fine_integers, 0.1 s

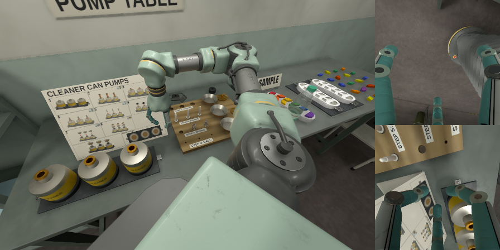R 415 -306 137, 0 1 -100, -27 96 1, 37, tips 0 -26 147, 23 13 146, -23 13 147. L 301 383 188, 0 0 -100, 33 -95 0, 142, tips 0 82 147, 71 -41 147, -71 -41 147. Base. Head -50 48. Camera 75 -60 567, 43 -52 -74, -77 -64 0
41502,-30608,13696,-4318,31097,106,3695,0,-2639,14691,2282,1303,14643,-2322,1328,14672,30118,38322,18811,30961,5189,-69,14210,0,8201,14657,7110,-4105,14652,-7109,-4104,14653,0,0,0,-8770,8361

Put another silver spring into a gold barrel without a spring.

38942,-37110,12182,-4314,31137,37,3713,0,-2637,14696,2232,1282,14610,-2334,1346,14673,30114,38301,18820,30969,5189,-70,14210,0,8202,14656,7110,-4105,14652,-7109,-4104,14653,5,4,1,-8768,8361
